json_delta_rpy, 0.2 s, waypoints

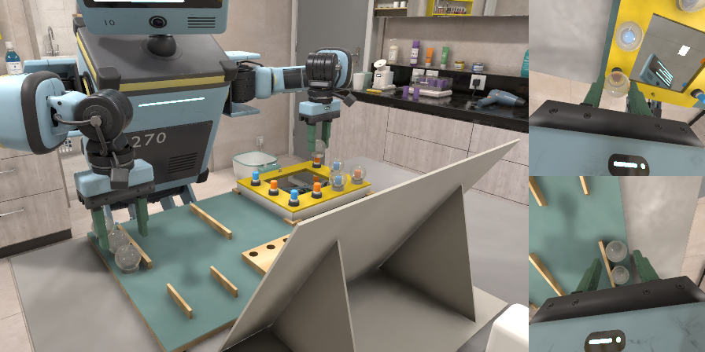R 490 -229 82, 0 0 -100, 9 -100 0, 57. L 342 339 106, 0 0 -100, 9 -100 0, 42. Base. Camera 1111 -360 420, -77 52 -37, 56 83 0

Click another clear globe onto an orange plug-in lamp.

{"right": {"position": {"x": 0.0, "y": 0.1, "z": 0.0}}, "left": {"position": {"x": -1.7, "y": 0.3, "z": -14.7}, "rotation": {"roll": 0.1, "pitch": 0.0, "yaw": 0.3}, "grip": 0.28}, "base": {"forward": -0.3, "left": 0.1, "turn_left": 0.0}}
